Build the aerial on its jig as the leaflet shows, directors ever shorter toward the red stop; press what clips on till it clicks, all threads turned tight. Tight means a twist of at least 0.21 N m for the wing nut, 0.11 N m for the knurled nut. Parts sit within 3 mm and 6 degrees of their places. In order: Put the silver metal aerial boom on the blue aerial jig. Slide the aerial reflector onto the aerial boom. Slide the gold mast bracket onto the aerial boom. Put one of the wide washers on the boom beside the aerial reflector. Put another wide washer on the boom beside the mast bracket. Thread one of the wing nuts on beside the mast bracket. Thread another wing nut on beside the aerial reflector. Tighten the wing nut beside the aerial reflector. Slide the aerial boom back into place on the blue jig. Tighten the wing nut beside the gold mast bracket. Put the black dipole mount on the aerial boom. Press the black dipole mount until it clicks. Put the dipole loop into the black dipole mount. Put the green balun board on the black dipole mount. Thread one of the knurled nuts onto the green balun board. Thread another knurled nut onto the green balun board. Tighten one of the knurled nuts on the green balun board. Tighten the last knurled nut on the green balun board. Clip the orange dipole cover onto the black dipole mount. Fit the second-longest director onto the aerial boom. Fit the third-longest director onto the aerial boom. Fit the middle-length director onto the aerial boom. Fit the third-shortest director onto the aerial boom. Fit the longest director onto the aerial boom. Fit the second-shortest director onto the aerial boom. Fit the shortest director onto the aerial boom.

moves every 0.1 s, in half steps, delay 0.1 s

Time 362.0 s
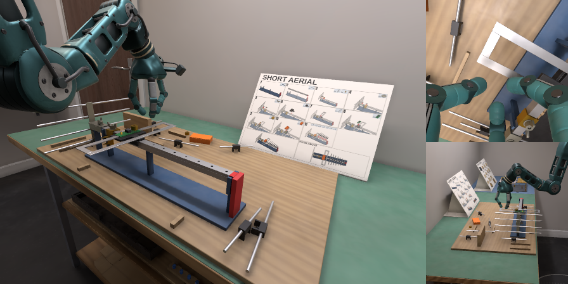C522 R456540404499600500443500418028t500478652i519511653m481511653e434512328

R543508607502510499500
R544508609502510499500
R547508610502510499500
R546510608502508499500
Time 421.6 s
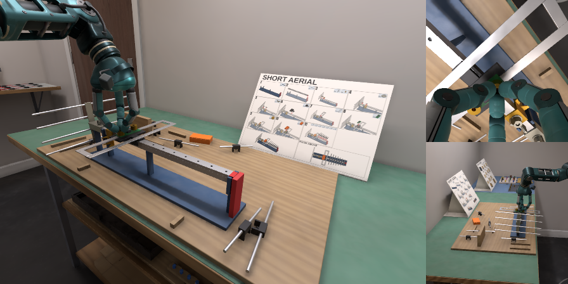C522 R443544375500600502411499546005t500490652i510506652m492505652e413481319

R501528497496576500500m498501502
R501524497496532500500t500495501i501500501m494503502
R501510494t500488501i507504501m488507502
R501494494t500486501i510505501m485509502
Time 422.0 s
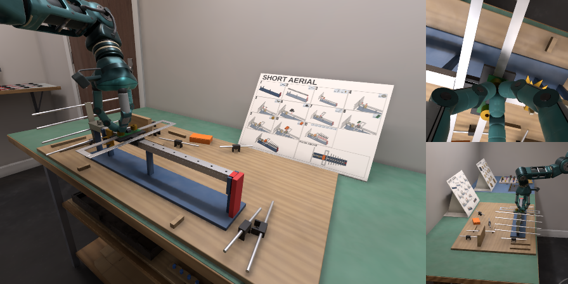C522 R443544375500600501431499572005t500489651i510505652m492505652e416475325

R502486496t500486501i511506501m486508502
R503482501t500498500i504502500m488507502
R501482497t500503500m499500500
R499480498i499499499m504498499
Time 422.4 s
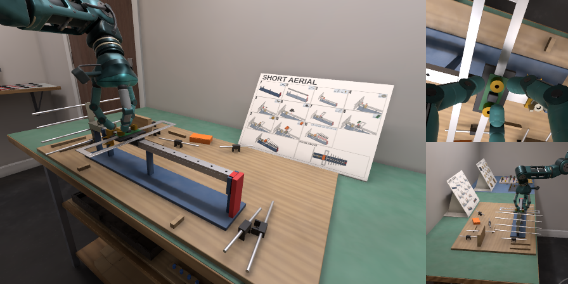C522 R443541375500600500431500572032t500477653i519511653m477513654e415476324

R499486498t500503500m505497499
R500490500t500501500m504498499
hold
hold
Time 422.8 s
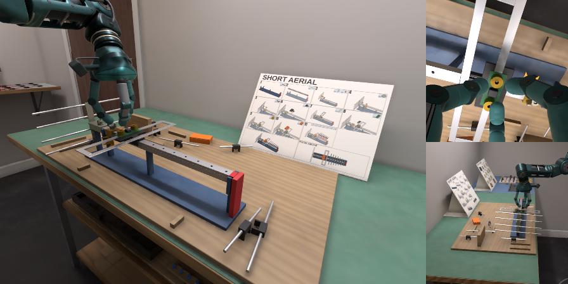C522 R443538375500600500431500573025t500480653i518510652m482511653e415477323

R500500500
hold
R500500500500498500500t500503500i498499500m502499500
R502498503500482500500t500505500i493496500m504498500
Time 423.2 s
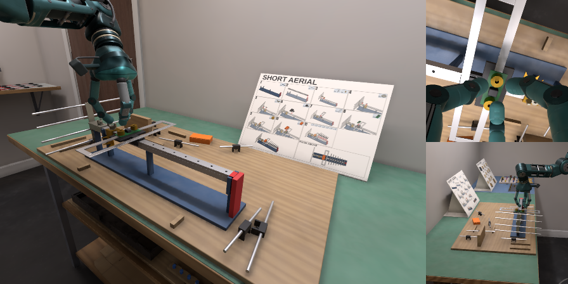C522 R443538375500600500431500572024t500480653i518510652m483510652e415476323

R504496507500462500500t500505500i492495500m504498500
R505494508500446500500t500505500i496498500m504497500
R505494508500440500500t500505500i497498500m504497500
R506494510500436500500m504497500
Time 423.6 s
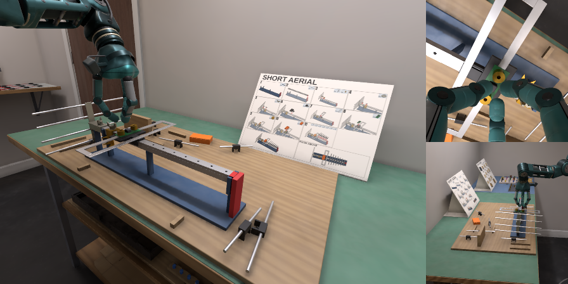C522 R444537376500600500413500550012t500486653i511506652m487508653e414479321

R506492510502432499500t500507496i490494495m510494495
R506492510502430499500t500501500i499499500m502499500
R508494509500430500500
R509494511500432500500
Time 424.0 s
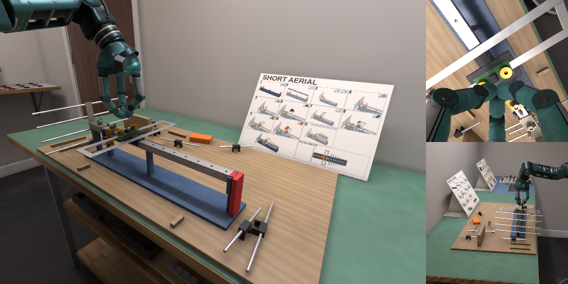C522 R445535379500600499400500497004t500490652i508505652m491505652e413484314

R509492511502432499500
R508492509502430499500
R506492510500430500500
R506492510500432500500
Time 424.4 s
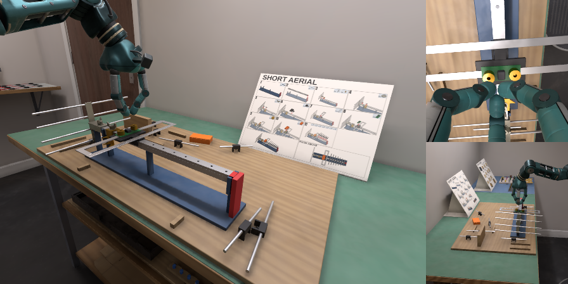C522 R447534381500600500411500454005t500489653i509505652m491505653e413486310

R508492509500434500500
R507494507500444500500
R506496506501458502500
R502498503501476502500
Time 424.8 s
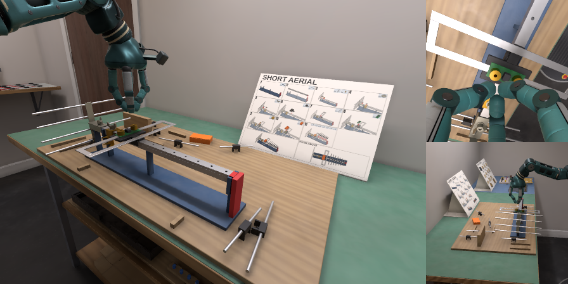C522 R448532383500600499441500419005t500489653i509505652m491505653e416488308

hold
R500500500
hold
R500502500
R500510500e499512498
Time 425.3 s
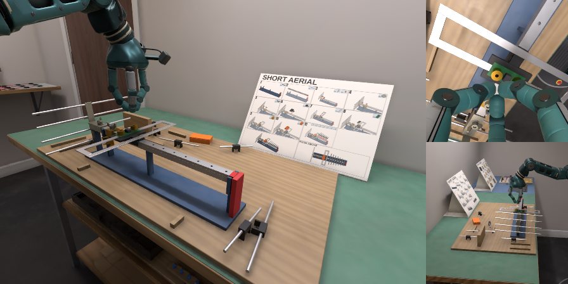C522 R448532383500600500444500417005t500489653i509505652m491505653e417488308

R500526500e499526498
R500536500e499538498
R500534500e500536500
R500520500e500524500
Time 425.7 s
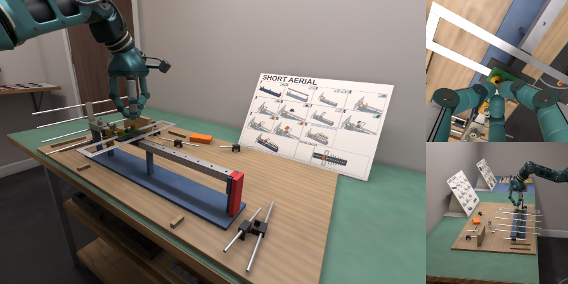C522 R448539383500600500444500417005t500489653i509505652m491505653e417494308

hold
hold
hold
hold
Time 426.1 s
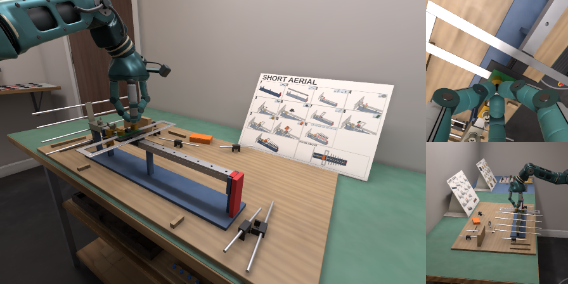C522 R448539383500600500444500417005t500489653i509505652m491505653e417495308

R501516502
R501530502502508499500
R502526499500548500500
R499512498498590501500
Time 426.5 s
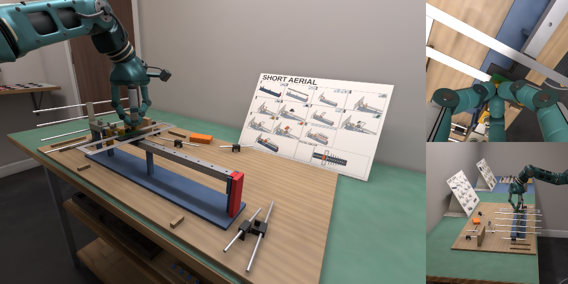C522 R449542383500600501434500425004t500489653i507504651m490506653e416495308

R497510499498616501500
R497510502500624500500i503502502
R498510501499626498500
R499510503497626499500i504502503
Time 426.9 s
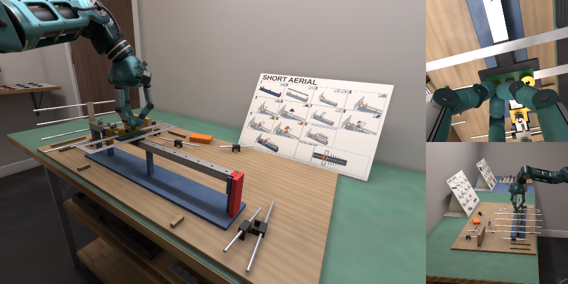C522 R449542383500600501400500500004t500489653i507504651m490506653e415488319

R499510503498622501500i505503503
R500510500498616501500m501499499
R501502497497584499500i506503504
R501494497497538499500
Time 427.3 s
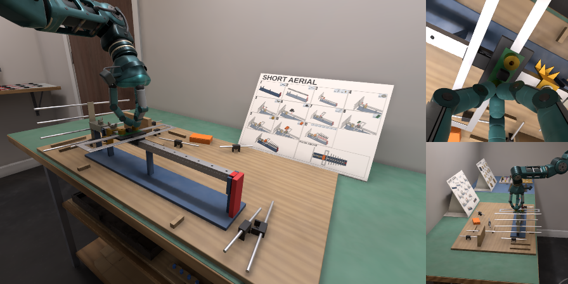C522 R449542383501600501428500570004t500489653i507504651m490506653e419473333

R499492498498476501500i506504504
R497494499501418502500i504502502
R498498497500384500500i499499499
R500498496499376498500i497498498
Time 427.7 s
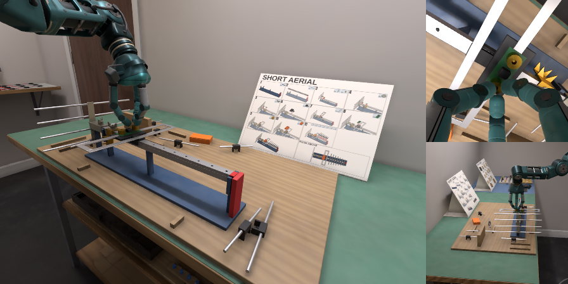C522 R448542384499600500409499542008t500489653i513507655m491505652e417478328

R501500497499376498500
R502502499500376500500m500500501
R502502499500376500500
R502500499502376499500
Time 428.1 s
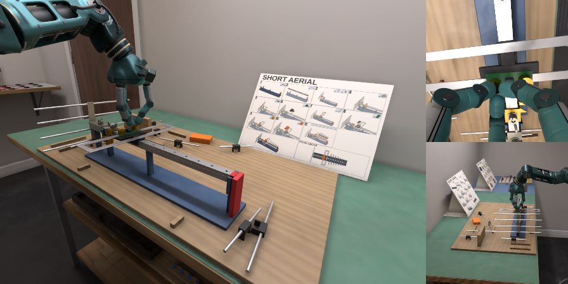C522 R448541383500600499410500456006t500489653i510506653m491505653e415491314

R500504500503410501500
R500514500
R500516500501526502500
R500510500498580501500
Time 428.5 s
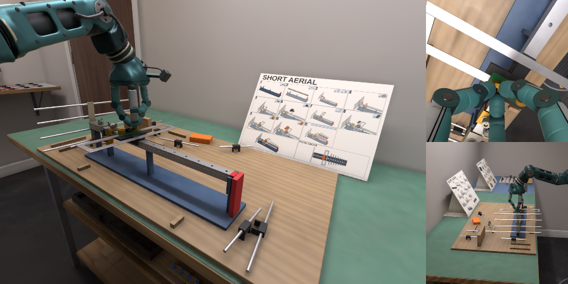C522 R449543383500600500442501419005t500490652i510506653m491505653e416495307

R500508500498612501500
R500508500498624501500m499500500
R499508498500626500500
R501508497497628499500
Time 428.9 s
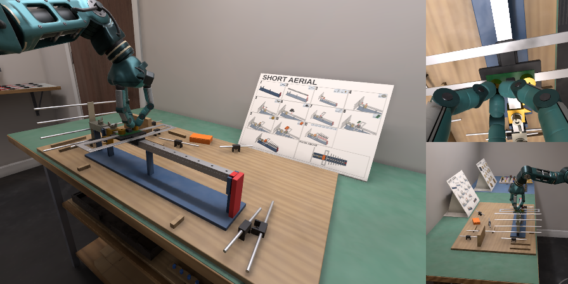C522 R448543384499600501402500482005t500490652i510506653m491505653e415491315

R501508497497624499500
R501508497497620499500t500499501
R500504496497598499500t500498501
R499494494497554502500i499499499
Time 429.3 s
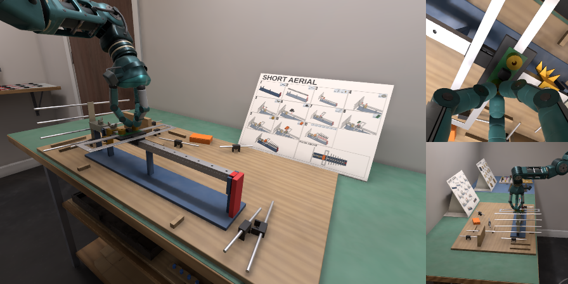C522 R449543384501600501426500567005t500491652i510506653m490506653e419474332

R500490496497496502500t500497501
R500492500498434501500
R499496498500394500500t500501500
R497498495499378498500t500501500
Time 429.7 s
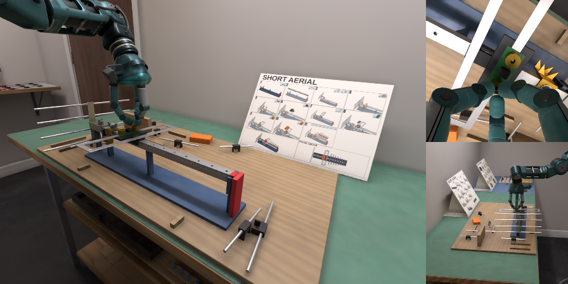C522 R449542384499600500412499548007t500488653i509505652m490506653e418477330

R500498496501376497500
R502500499500376500500
R503502498500374500500
R502502499500374500500
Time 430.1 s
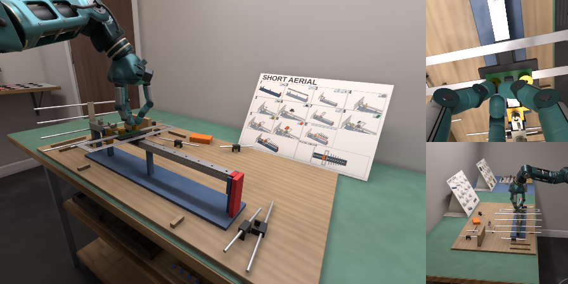C522 R448541383500600499408499462006t500489653i509505652m490506653e415491315

R502504499502398499500
R502512499503446501500
R500516500501504502500
R498512501501564502500
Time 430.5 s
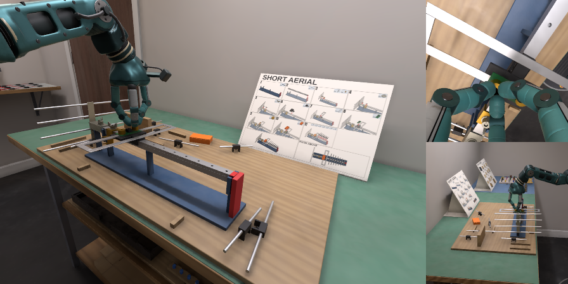C522 R449543383500600500443500418006t500489653i509505652m490506653e416495307

R497508499498604501500
R499508498498622501500i500500501m501500500
R499508498498626501500
R501508497497628499500
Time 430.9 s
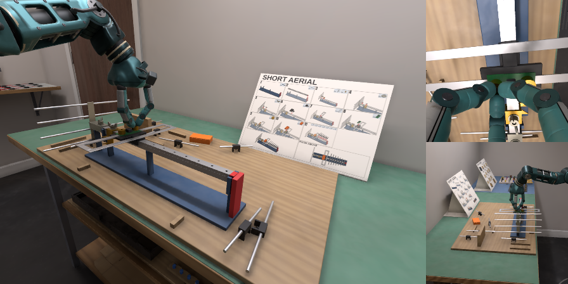C522 R448543384499600501401500486005t500490652i509505652m490506653e415489317

R501508497497628499500
R501508497497622499500
R501506497497608499500
R500498496496568500500i501500500
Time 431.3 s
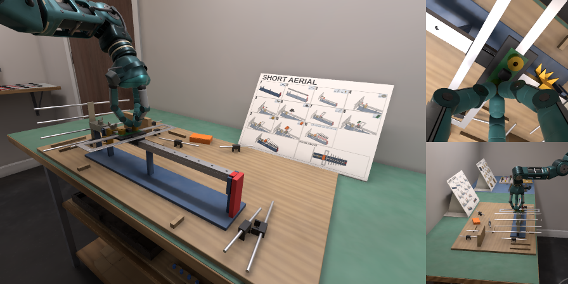C522 R449543384500600502418499558005t500490652i509505653m491505653e417479328

R500492496497516502500t500498501
R501492497498452501500
R501494497500402500500t500499500
R497496495499380498500t500501500
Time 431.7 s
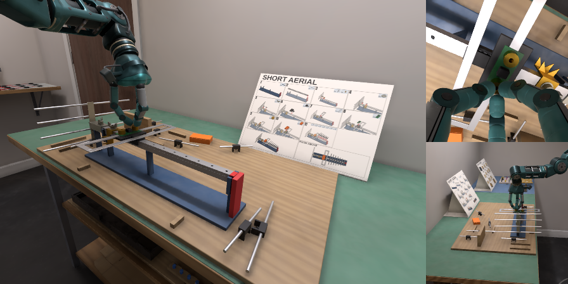C522 R449542384499600500410499544006t500488653i510506652m491505653e417480327

R498498497501376497500
R502500499500376500500
R503502498500376500500
R502500499500376500500
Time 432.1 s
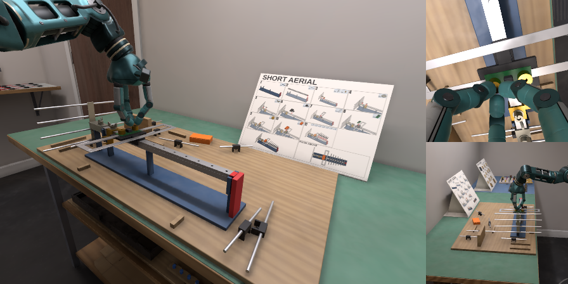C522 R448541383500600499405499468005t500489653i510506653m491505653e415490316

R502500499502386499500
R503498501502430499500
R500500500502474499500
hold
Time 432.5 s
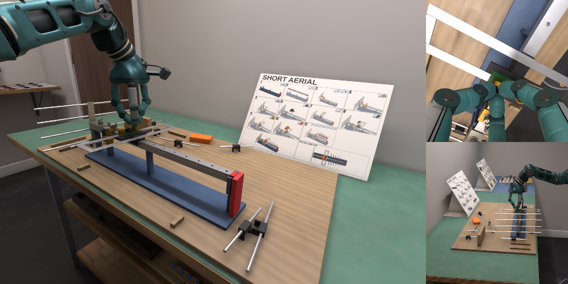C522 R449541383501600500443501417005t500490653i510506653m491505653e416495308

hold
hold
R502502499
R503510501
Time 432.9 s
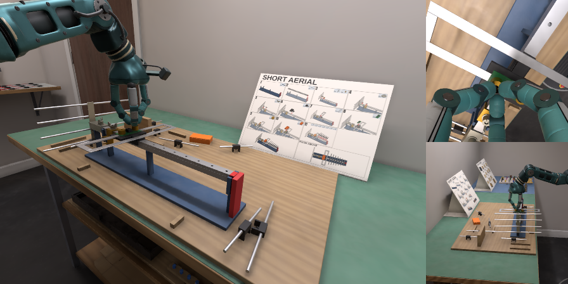C522 R448541383501600500444501417005t500490653i510506653m491505653e416495307

R502518503501508502500
R501516502499546503500
R500512500498590501500
R501512502497616499500
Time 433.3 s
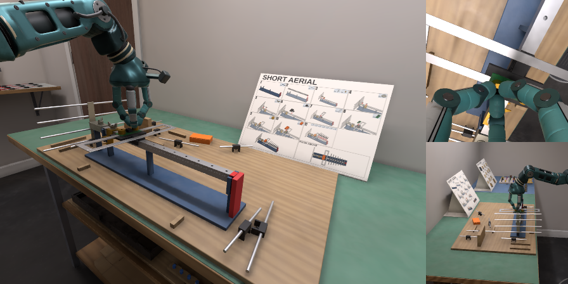C522 R449543383499600501428500431005t500490653i510506652m491505652e416494309

R501512502497624499500t500499499m499500500
R501510502500626500500i499500500
R500510500499626498500
R501510502497616499500
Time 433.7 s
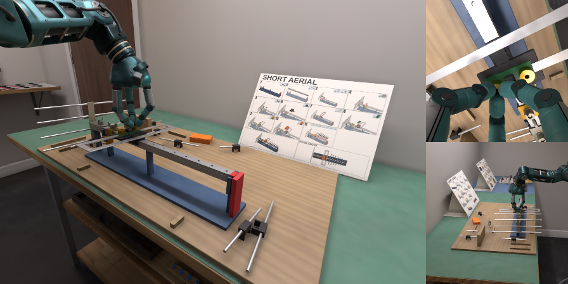C522 R449543384500600501402499522005t500489652i510506652m491505652e416484323

R501510502497604499500t500504498i494497497m506497497
R502506499498586501500t500509496i488493493m512493493
R502498499498550501500t500515493i481489488m518489488
R502492499498504501500t500514493i481489488m519489487
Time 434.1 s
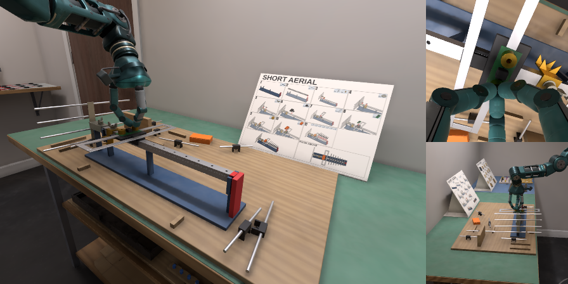C522 R449543384500600501431500572003t500491651i509505652m492505652e420471334

R502492499500450500500t500511494i484491490m516491490
R502492499502408499500t500510495i486492491m514492491
R502492499502386499500t500507496i489494493m511494493
R502494499501378497500t500505497i492495495m508495495
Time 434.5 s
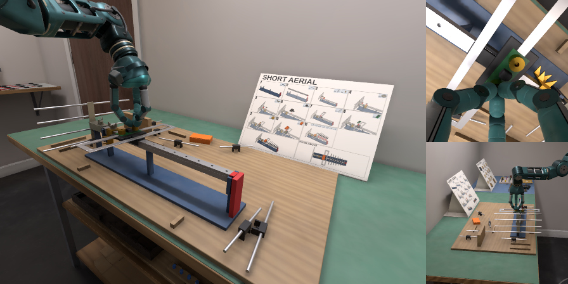C522 R448543384499600500403499526003t500491652i509505652m492505652e416483324

R503494501501376497500t500503498i494497496m506497496
R503496501502374499500t500502499i496497497m504498497
R502498499502374499500m503498498
R501504497500384500500t500497502i502501502m497501502
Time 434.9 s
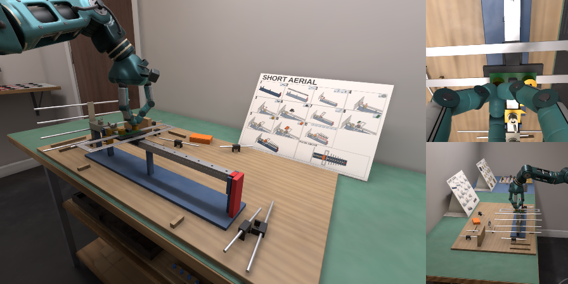C522 R449542384500600500420500440000t500492651i507504651m493504651e415493311

R500510500500426500500
R500518500500478500500
R498516497501542502500
R498516497499590503500
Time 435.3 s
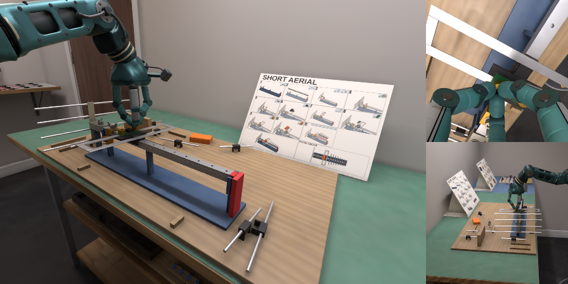C522 R449542384501600501434501425004t500489653i508505652m491505652e416494309

R497516499499618503500
R496516500498626501500i502501501
R496514500498628501500
R497514502497626499500m498501501
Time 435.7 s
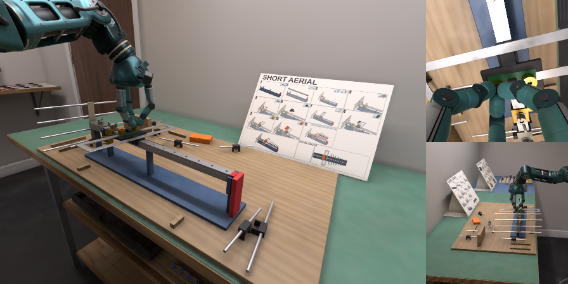C522 R449542384500600501401500489004t500489653i508505651m492505652e415490316

R497514502497616499500i502501502
R498512501497604499500
R498510501498586501500i504502503m496502502
R500502500497550499500
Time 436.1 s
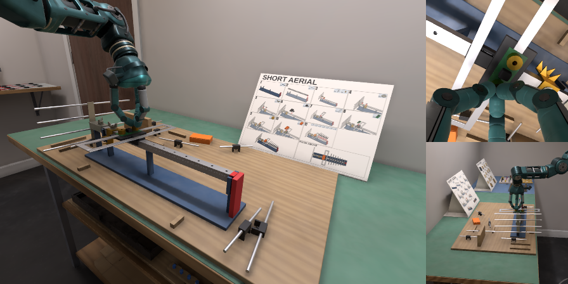C522 R449543384500600501421500562002t500489653i507504651m492504651e418476330

R500494500497506499500
R497496499498452501500i505503503
R496498498500410500500m501500500
R499498494500386500500i499500500
